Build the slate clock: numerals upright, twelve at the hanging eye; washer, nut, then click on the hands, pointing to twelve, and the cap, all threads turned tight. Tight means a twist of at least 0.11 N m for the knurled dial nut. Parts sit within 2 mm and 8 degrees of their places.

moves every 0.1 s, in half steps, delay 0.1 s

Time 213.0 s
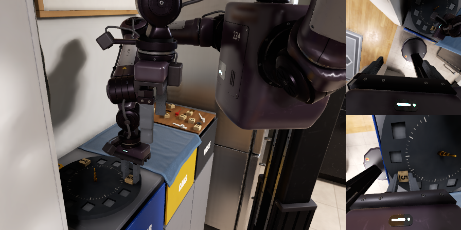C524 R476632415500600500410500543027e472530481 L496559363500600500515500599110e538478302

hold
R500502500500500500510
hold
hold
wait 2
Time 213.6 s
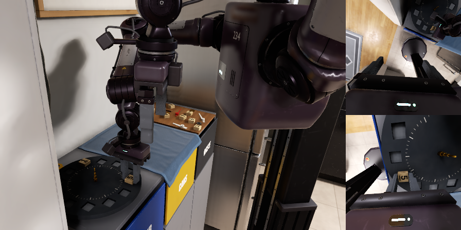C524 R475632415500600500410500543037e472530481 L496559363500600500515500599110e538478302

hold
R504494501
R502480502
R501464504
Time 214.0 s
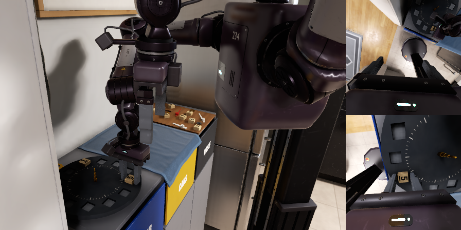C524 R475632415500600500410500543037e472529481 L496559363500600500515500599110e538478302

R501450514
R498442529e508462535 Le497502503
R493450561500502500500e516460564
R488466593500504500500
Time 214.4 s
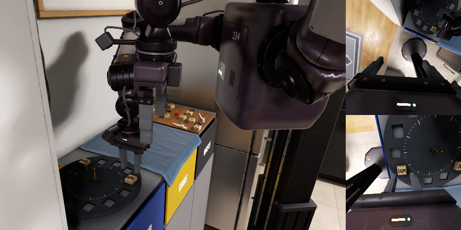C524 R475620420500600500410500543037e474522490 L496559363500600500515500599110e538478302

R484484612500504500500
R484498620500504500500
R484502622500504500500
R484502620500504500500e571494589
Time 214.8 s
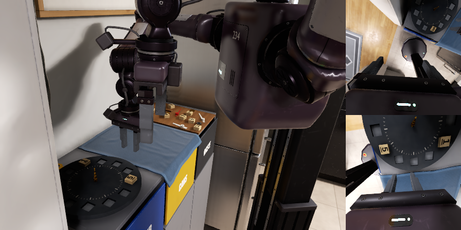C524 R471618445500600500411500546037e487520514 L496559364500600500515500599110e538478302

R484502620500504500500
R485502618500504500503
R490504619502504500500
R494504620502504500500
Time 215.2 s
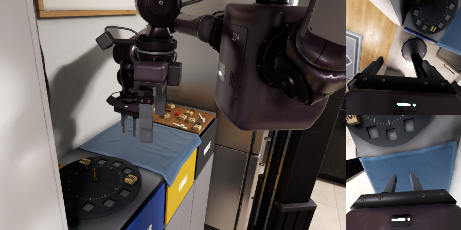C524 R467618472500600499413501549037e506521531 L496559364500600500515500599110e539478302

R510502619502504502500
R528502617502506502500
R549504608
R563504601500504500500
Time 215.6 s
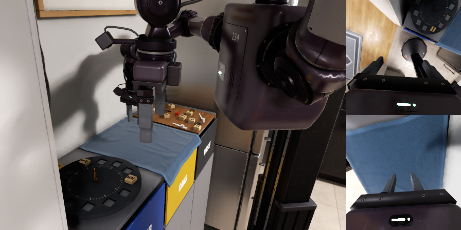C524 R470619498500600500414500552040e529526541 L496559364500600500515500599110e538478302

R578502591500504500500
R587502585502504500500e618504507
R588504581502504500500e606482497
R588502583502504500500e600470488
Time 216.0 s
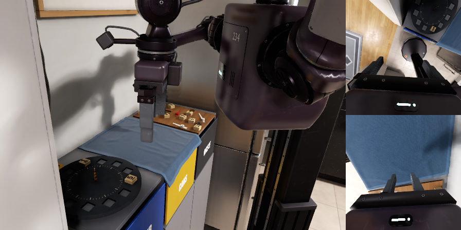C524 R488621519500600500416500554040e556527542 L496558364500600500515500599110e538478302

R588502583500504500500e596474479
R588504583500506500500
R585506579
R578510573500504500500
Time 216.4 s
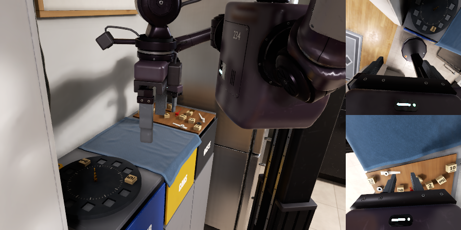C524 R507622538500600500418500557040e576521537 L496559364500600500515500599110e538478302

R564518559e541494481
R549528544502502500500
R528534525
R510532506
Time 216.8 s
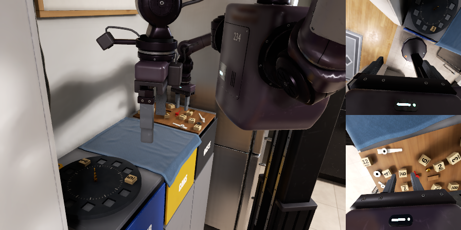C524 R520627550500600500419500559040e581520534 L496559364500600500515500599110e538478302

R502520500
hold
R503498497
hold
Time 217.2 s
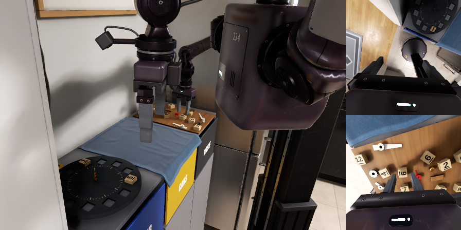C524 R520631551501600500419500558040e580521535 L495559364500600500515500599110e538478302

hold
hold
R502498498
hold
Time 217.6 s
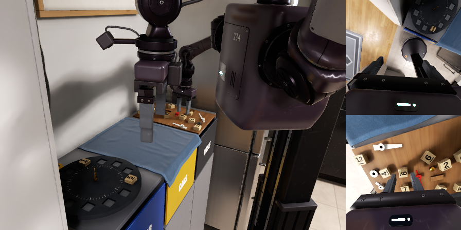C524 R520631551501600500419500559040e580521535 L496559364500600500515500599110e538478302

hold
hold
R503512497
R503522497
R500520498
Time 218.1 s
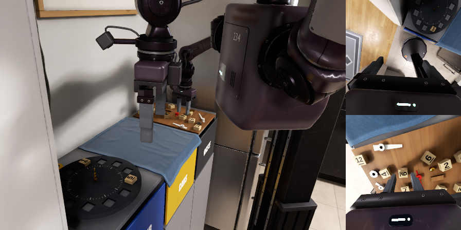C524 R521633550501600500419500559040e579521535 L496559364500600500515500599110e538478302

R502516498
R502512498e498510502
R503508497
hold
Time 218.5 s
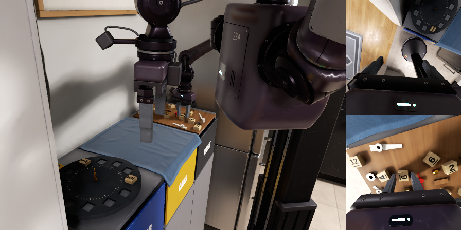C524 R520636550500600500419500559040e578523536 L495558364500600500515500599110e538477302

R502502500500500502477
hold
R502498500500500500500
hold
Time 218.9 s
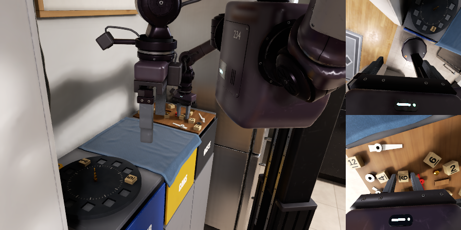C524 R520637550500600500419500559040e578523536 L496559364500600500515500599110e538478302

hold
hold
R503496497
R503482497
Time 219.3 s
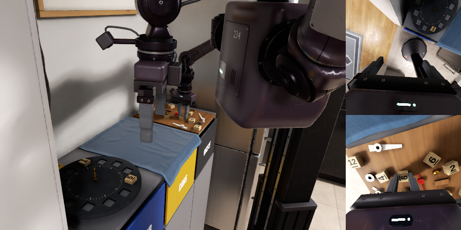C524 R520637550500600500419500559027e578523536 L496559364500600500515500599110e538477302

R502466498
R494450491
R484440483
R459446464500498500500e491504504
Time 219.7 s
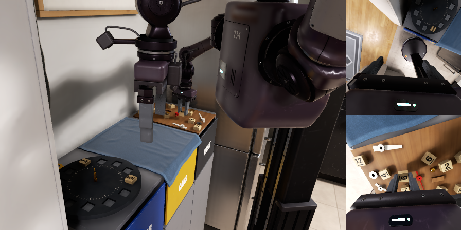C524 R519628549500600500419500559028e581520534 L496559364500600500515500599110e538477302

R436460444
R419476432500498500500
R412488425500496500500
R409494424500496500500
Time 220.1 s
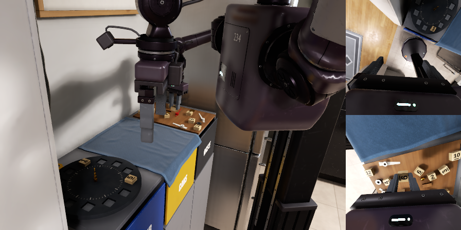C524 R504621537500600500418500557027e569522539 L496558364500600500515500599110e538478302

R411494423498496500500
R413494421498496500500
R414494419500496500500
R421494413
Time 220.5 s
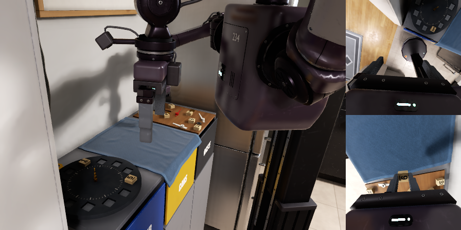C524 R483620520500600500416500555027e545525543 L496559364500600500515500599110e538478302

R428494407500496502500
R437494399
R448494395500496500500e391502471
R459494390e395498462
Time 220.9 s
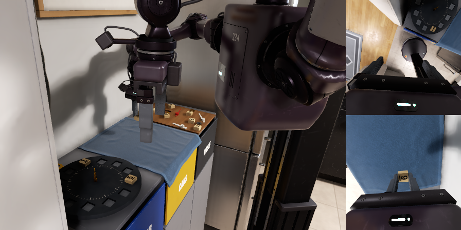C524 R468619499500600500415500553027e521527538 L496559364500600500515500599110e538478302

R467494387500496502500e399500453
R471494386e403504444
R472494385498496500500e408504436
R474496383e407494424
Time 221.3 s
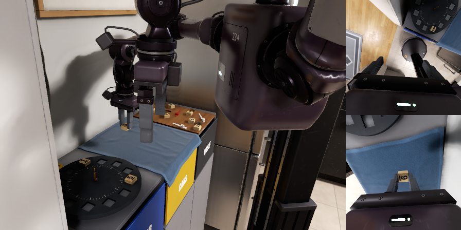C524 R459618473500600500414500550027e499527527 L496558364500600500515500599110e538478302

R474494383500496500500e409478414
R472492385e420476405
R472494385500496500500e430486405
R474494385e440484396
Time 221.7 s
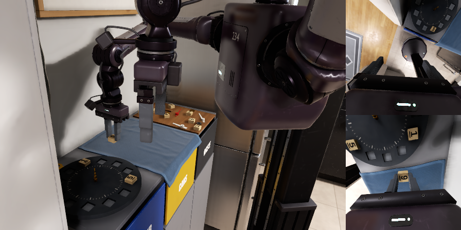C524 R453618448500600501412500548027e482523506 L496559364500600500515500599110e538478302

R472494385498496502500e449480392
R473494387e461492390 Le496502501
R472496385498496500500e471488377
R473496387500496500500e481490375
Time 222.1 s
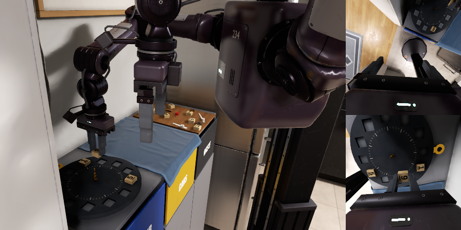C524 R446617422500600500411500546027e472519481 L496559363500600500515500599110e539479302

R471494388
R475504395498496502500
R479512406
R484526430
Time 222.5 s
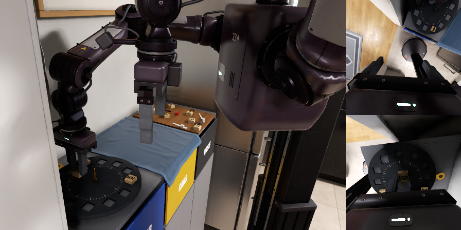C524 R440617397500600500410500543027e472522456 L496559363500600500515500599110e539478302

R490540457500498500500
R496540482
R500532498
R501518504
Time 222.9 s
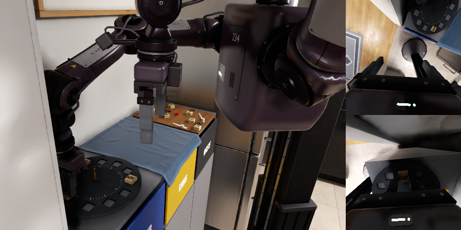C524 R437625388500600501409500542027e474528446 L496559363500600500515500599110e539478302

hold
hold
R505500503
hold
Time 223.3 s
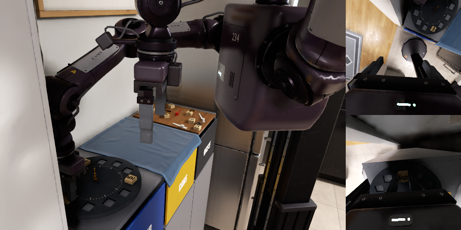C524 R437627388500600500409500542027e474529446 L496559363500600500515500599110e539478302

R503498503
hold
hold
R503506505
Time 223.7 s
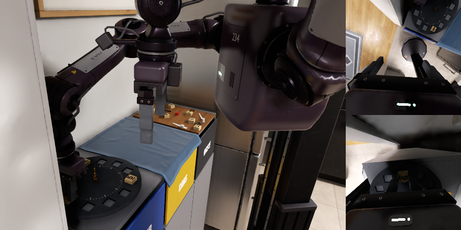C524 R437627388500600500409500542027e474529446 L496559363500600500515500599110e539478302

R503516505
R503518505
R503516503
R503512503
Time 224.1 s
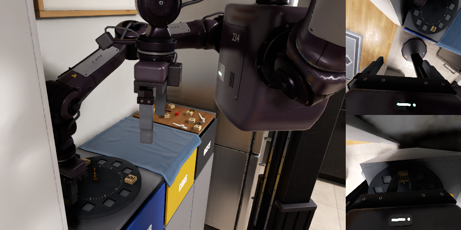C524 R437630389500600500409500542027e475531446 L496559363500600500515500599110e539478302

R503510503
R502510502
hold
hold
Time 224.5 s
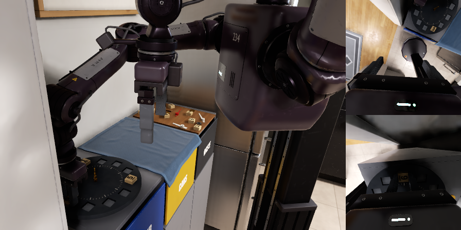C524 R437632389500600501409500542027e475532445 L496559363500600500515500599110e539478302

hold
hold
R502502502498500500510
hold
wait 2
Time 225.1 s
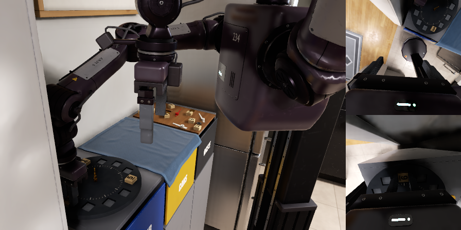C524 R437632389500600500409500542032e475532446 L496559363500600500515500599110e539478302

R502496502
R502480502
R503464505500502500500e496474499
R505448515500504500500
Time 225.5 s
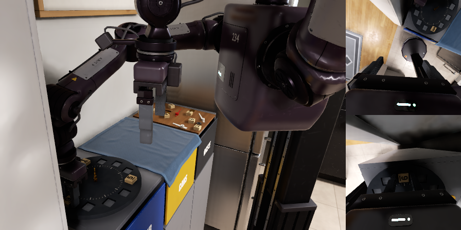C524 R437630388500600500409500543037e474529447 L496559363500600500515500599110e539478302

R508440529500506500500
R516450562500512500500
R523466593500516500500
R527482613500518500500
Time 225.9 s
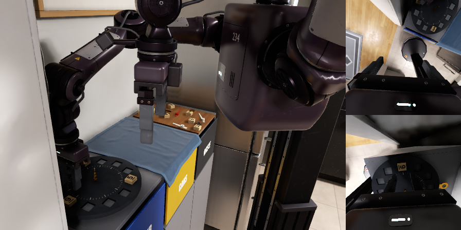C524 R440619398500600500413500549037e471522464 L496559363500600500515500599110e538478302

R530494618500520498500e505490614
R531500620500520498500e514492612
R530502618500520500500e524498609
R530504618502522500500e533498601
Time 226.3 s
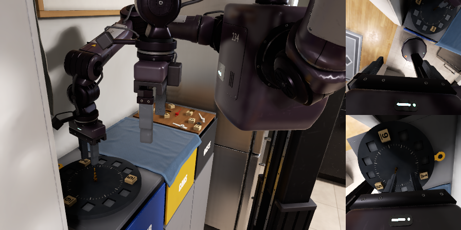C524 R446618424500600499421500561037e475520490 L496558364500600500515500599110e538478302

R530504618502522500500 Le497500503
R530502618500520498500
R530502618500520498503
R531504620502520500500
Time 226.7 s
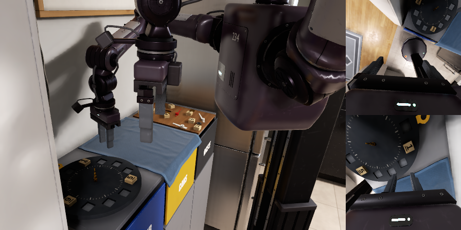C524 R452618451500600500432500574037e486519513 L496559363500600500515500599110e539478302

R530502618500520500500
R530502616500520500500
R530502616502520500500
R530502618502522500500
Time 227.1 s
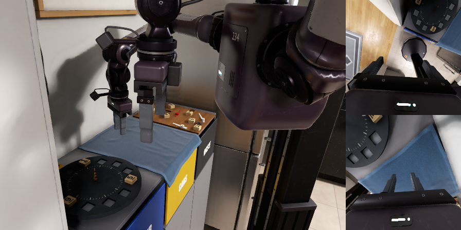C524 R459619477500600500445500583040e505522531 L496559364500600500515500599110e539478302

R532502616500522500500
R530502616500520500500
R530502616502520500500
R530502616502520500500
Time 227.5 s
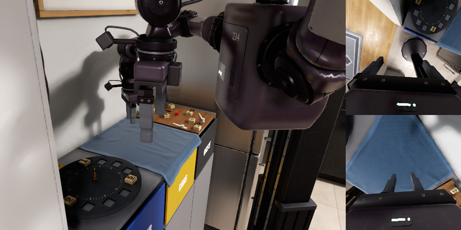C524 R465620504500600499459501591040e526525540 L496559364500600500515500599110e538478302

R530502616500520500500
R530502616500522500500
R530502616502522500500e550512503
R529502614502520500500e541514501
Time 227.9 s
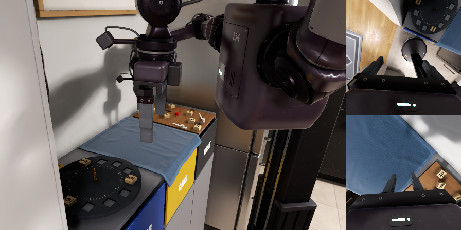C524 R471621530500600499474501597040e541528543 L496559364500600500515500599110e538478302

R529502612502520502500e531508501
R528504608502520500500e516506498
R527510603502518500500e504502499
R521518584500514502500e490492502
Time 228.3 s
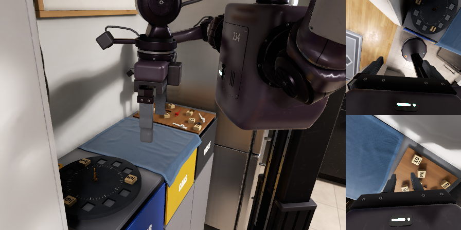C524 R477622556500600500490500599040e546529543 L496558364500600500515500599110e538478302

R518526564500510500500e480488500
R510532535502506500500
R504532509
R503518497
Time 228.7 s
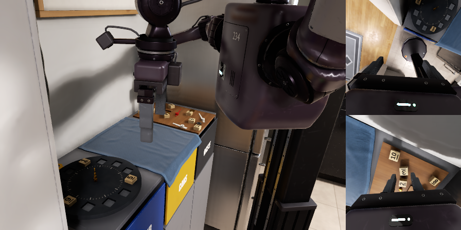C524 R480629568500600500496500600040e542528543 L496559364500600500515500599110e538478302

hold
hold
R502498500
hold
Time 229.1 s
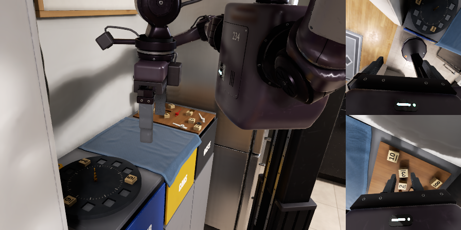C524 R480631567500600500496500600040e542528543 L496559364500600500515500599110e538478302

R502500498
R502510498
R500520498
R502518500
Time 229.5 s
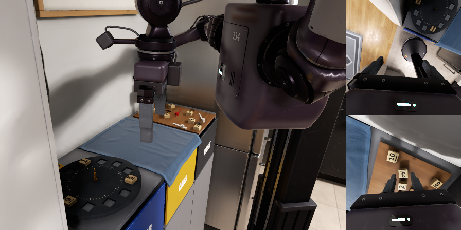C524 R480633567500600500496500600040e540527543 L496559364500600500515500599110e538478302

R502514498
R503510497
R502506498
R502504498
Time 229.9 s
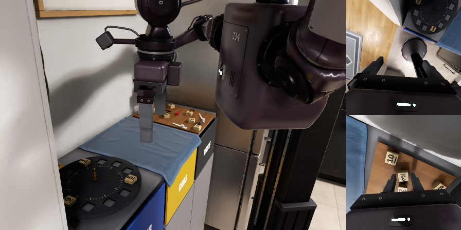C524 R480636567500600500496500600040e538527542 L496559364500600500515500599110e538478302

R502502500500500500477
hold
hold
hold
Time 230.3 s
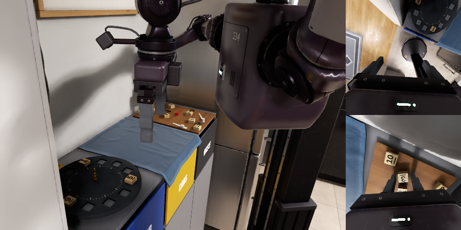C524 R480637568500600500496500600040e538527542 L496559364500600500515500599110e538478302

hold
hold
R503494497
R503480497
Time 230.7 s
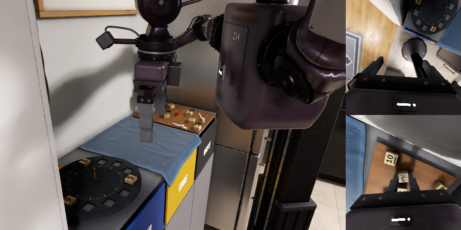C524 R480637568500600500496500600027e538527542 L496559364500600500515500599110e538478302

R501464496
R499448486500492500500
R496438472500482500500
R489446441500466500500
